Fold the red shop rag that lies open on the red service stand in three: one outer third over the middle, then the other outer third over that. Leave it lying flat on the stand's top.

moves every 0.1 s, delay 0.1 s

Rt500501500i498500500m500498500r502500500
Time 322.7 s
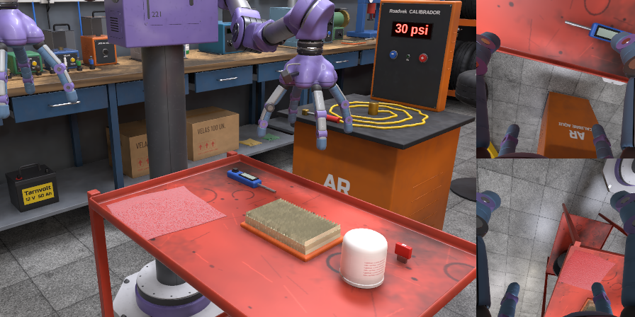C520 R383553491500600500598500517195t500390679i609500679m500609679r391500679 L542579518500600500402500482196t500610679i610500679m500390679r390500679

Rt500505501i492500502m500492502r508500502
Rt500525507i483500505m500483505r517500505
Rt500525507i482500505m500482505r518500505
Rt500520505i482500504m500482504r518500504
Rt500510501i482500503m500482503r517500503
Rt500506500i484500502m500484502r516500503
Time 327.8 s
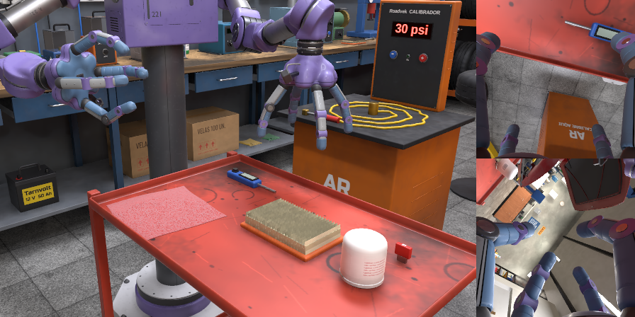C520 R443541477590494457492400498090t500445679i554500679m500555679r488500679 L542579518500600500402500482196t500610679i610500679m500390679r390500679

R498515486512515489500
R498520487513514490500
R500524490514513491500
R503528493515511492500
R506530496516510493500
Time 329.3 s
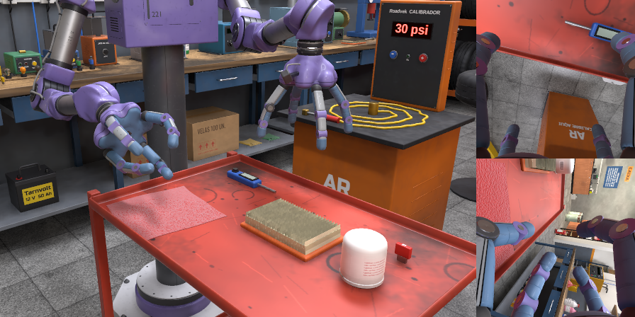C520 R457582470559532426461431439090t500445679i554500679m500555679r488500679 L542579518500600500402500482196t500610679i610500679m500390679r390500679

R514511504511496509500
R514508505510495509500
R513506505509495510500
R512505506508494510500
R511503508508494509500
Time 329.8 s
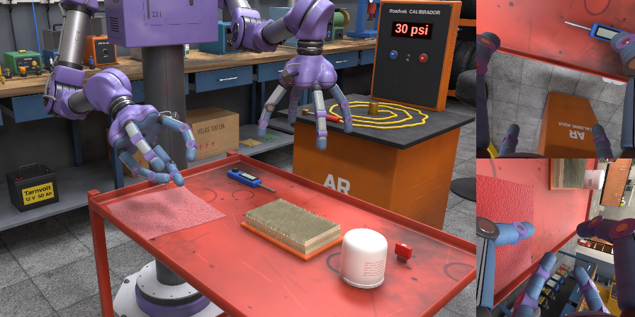C520 R464589473557554438476439425090t500445679i554500679m500555679r488500679 L541579518500600500402500482196t500610679i610500679m500390679r390500679

R511502509508494509500
R510500509507493509500
R509499509506493509500
R508498509506493509500
R508497509505493509500
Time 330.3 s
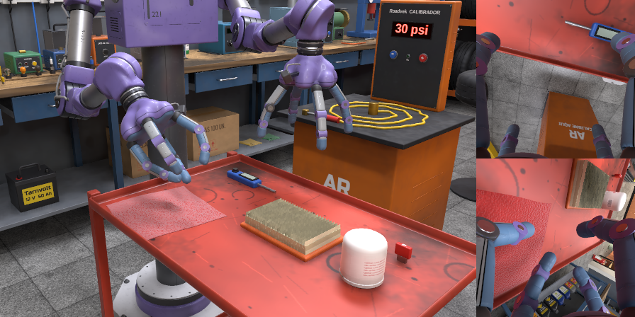C520 R470590478554570452495446416090t500445679i554500679m500555679r488500679 L541579518500600500402500482196t500610679i610500679m500390679r390500679

R506497508505493509500
R504497507504493509500
R504496507504493509500
R503495506504493509500
R502495505503494509500
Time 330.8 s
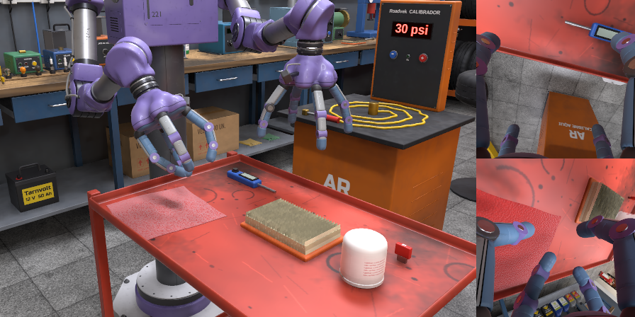C520 R472589482547581465514454412090t500445679i554500679m500555679r488500679 L542579518500600500402500482196t500610679i610500679m500390679r390500679

R501495504502494509500
R500495503502495509500
R499494502502495509500
R499495502502495509500
R498494501501495508500
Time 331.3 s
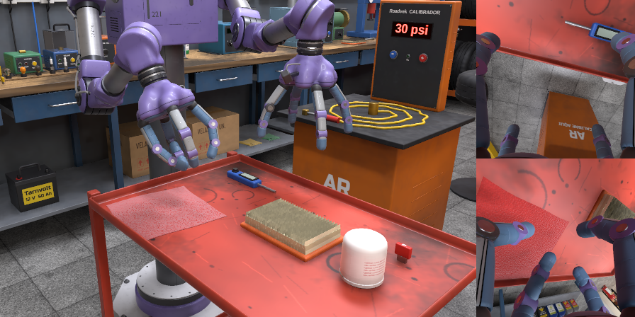C520 R472586485537589473530461413090t500445679i554500679m500555679r488500679 L541579518500600500402500482196t500610679i610500679m500390679r390500679

R498494500501496508500
R498494500501497507500
R498493500501497507500
R497494500500497507500
R498494499500497506500
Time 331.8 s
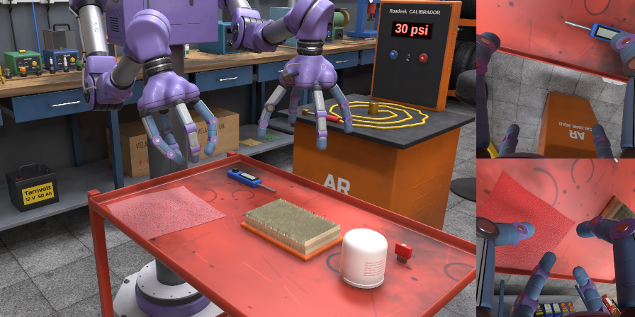C520 R470583485525594478542469415090t500445679i554500679m500555679r488500679 L541579518500600500402500482196t500610679i610500679m500390679r390500679

R498495500500497506500
R497495499500498505500
R498495499500498505500
R498496499500498504500
R499497500500498503500
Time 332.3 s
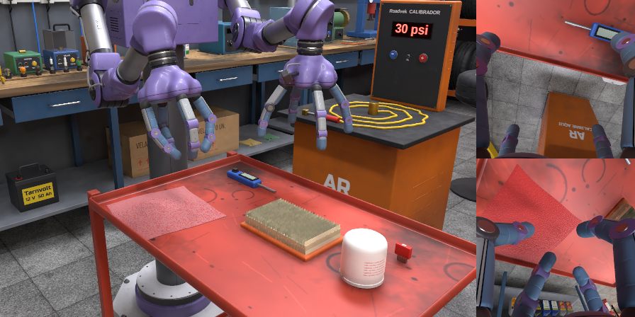C520 R469581485518596478548472417090t500445679i554500679m500555679r488500679 L541579518500600500402500482196t500610679i610500679m500390679r390500679

R499497500500499503500
R499497499
R499497499500499502500
hold
hold
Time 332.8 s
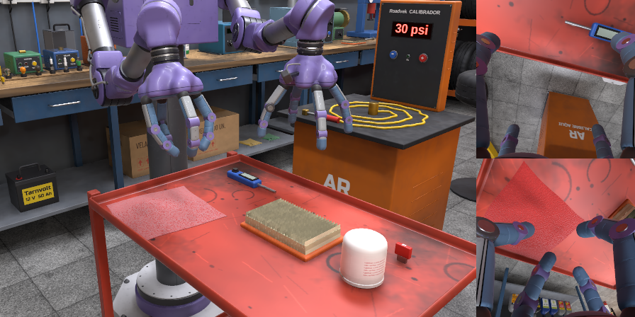C520 R468579485514597479551475418090t500445679i554500679m500555679r488500679 L542579518500600500402500482196t500610679i610500679m500390679r390500679

R501501500501500500500
R501503500503500502500
R501505500506500504500
R501509499507500505500
R500513499507500505500
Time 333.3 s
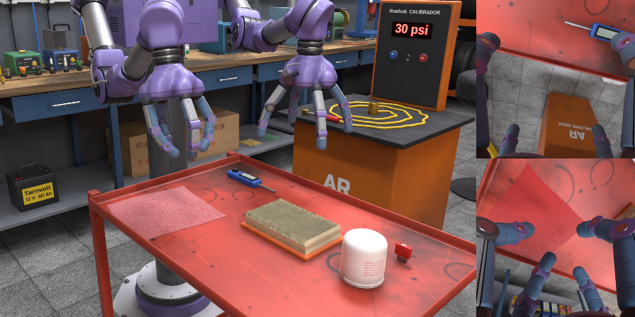C520 R469580485511598483552480417090t500445679i554500679m500555679r488500679 L542579518500600500402500482196t500610679i610500679m500390679r390500679

R500519499507500505500
R501524500507500504500
R501530500507501504500
R501531499506501504500
R500521500504500503500
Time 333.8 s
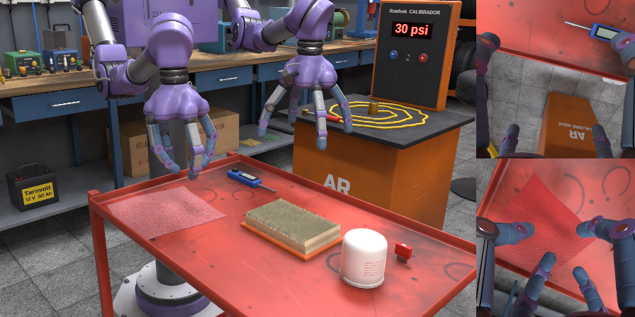C520 R468591485503600497553496415090t500445679i554500679m500555679r488500679 L542579518500600500402500482196t500610679i610500679m500390679r390500679

R500508500
hold
hold
hold
R498510500
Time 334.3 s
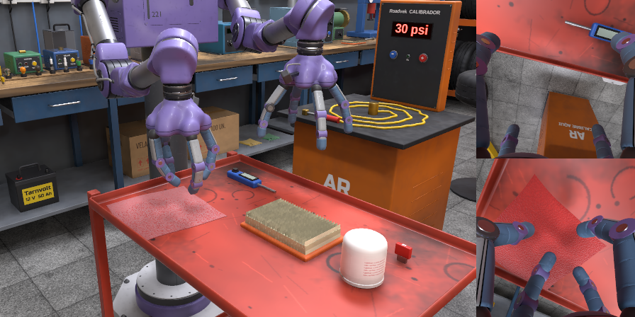C520 R468597485500600500553500415090t500445679i554500679m500555679r488500679 L542579518500600500402500482196t500610679i610500679m500390679r390500679

R497520500500499500500
R497525500500498500500
R497523500
R498519500
R499513500
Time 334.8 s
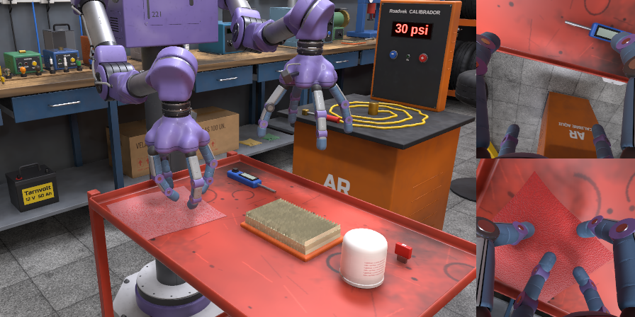C520 R467607485500600501554501416090t500445679i554500679m500555679r488500679 L542579518500600500402500482196t500610679i610500679m500390679r390500679

R500508500
R500506500
R500505500
R501504501
R505504504
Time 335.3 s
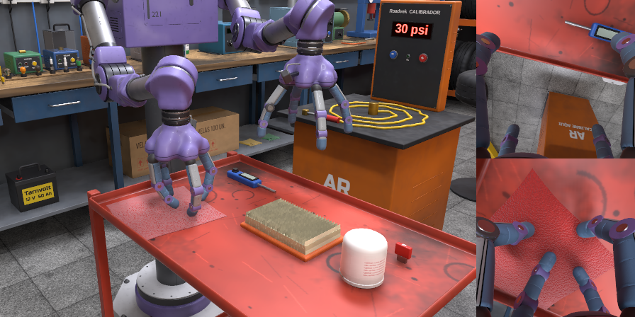C520 R467610485500600500554500416090t500445679i554500679m500555679r488500679 L541579518500600500402500482196t500610679i610500679m500390679r390500679

R509504507
R511503509
R512503509
R512503509
R512503509
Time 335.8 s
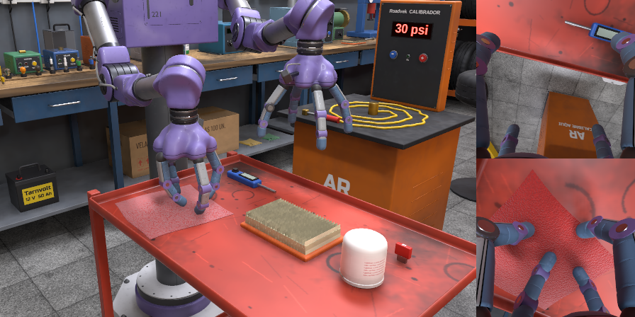C520 R472610488500600500554500416090t500445679i553500678m500555679r488500679 L541579518500600500402500482196t500610679i610500679m500390679r390500679

R512503509
R511504508
R508504506
R504505503
hold
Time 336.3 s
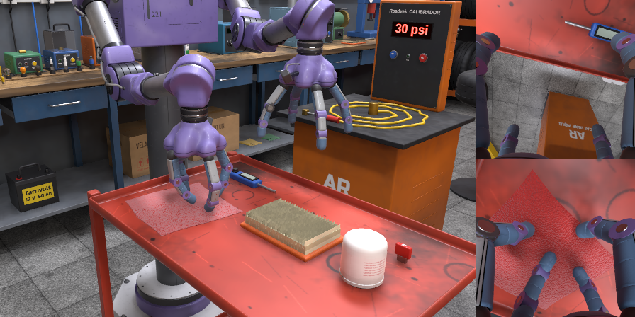C520 R476610491500600500554500416090t500445679i553500678m500555679r489500679 L541579518500600500402500482196t500610679i610500679m500390679r390500679

Rm501500499
hold
hold
Ri492500500
Ri492500501m500500501
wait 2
R500505501500500500500
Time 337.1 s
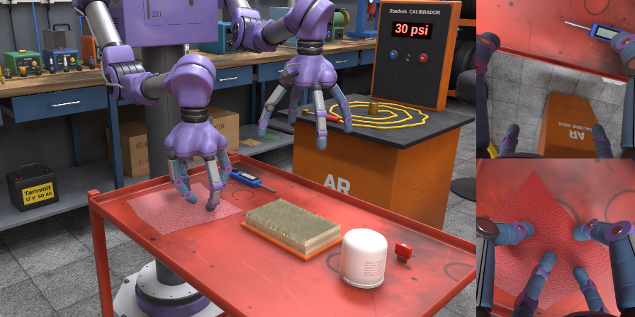C520 R477610491500600500555500416090t500445679i546500679m501555679r489500679 L542579518500600500402500482196t500610679i610500679m500390679r390500679

hold
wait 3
Ri492501501
hold
Ri492500501
R498506501i490500499
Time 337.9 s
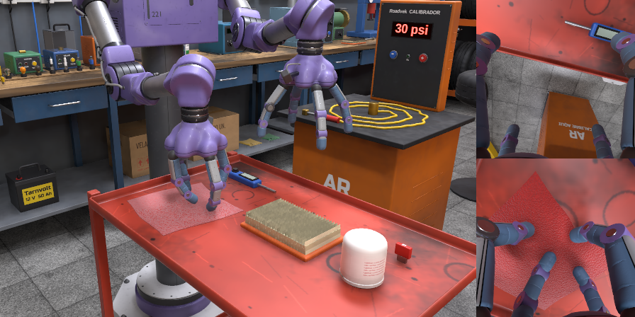C520 R477610491501600501555500416090t500445679i541500680m500555679r488500679 L542579518500600500402500482196t500610679i610500679m500390679r390500679

hold
hold
hold
hold
Rm499500500
hold
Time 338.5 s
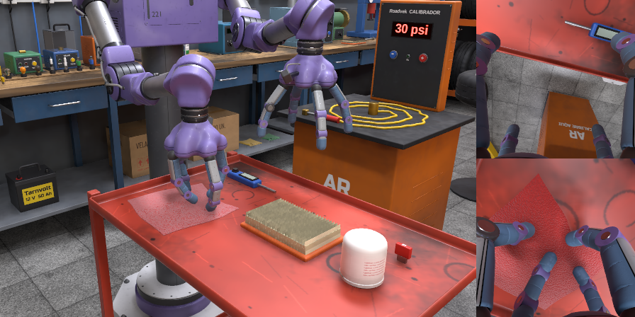C520 R477610491501600500554500416089t500446679i534499679m501555679r489500679 L541579518500600500402500482196t500610679i610500679m500390679r390500679

Rm498501499
Rm499500499
hold
Ri493501500m501500500
hold
Ri493500500
Ri493500500
Ri493500500
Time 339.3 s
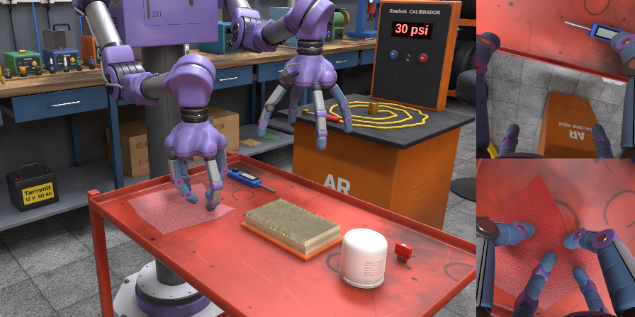C520 R477610491501600500555500416089t500446679i528500679m500555678r489500679 L541579518500600500402500482196t500610679i610500679m500390679r390500679

Ri493500500
hold
hold
hold
hold
